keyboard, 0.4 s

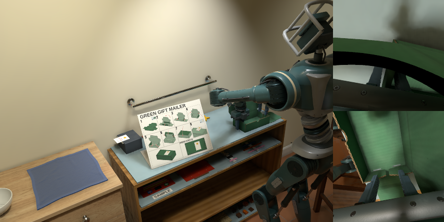R 570 931 1714, -1 100 2, -48 -3 88, 45. L 396 981 1617, -1 100 1, 88 1 47, 25. Base. Camera 1765, -3 46 89, 100 7 0

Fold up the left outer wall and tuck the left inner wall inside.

R> z2 L> r29 s1
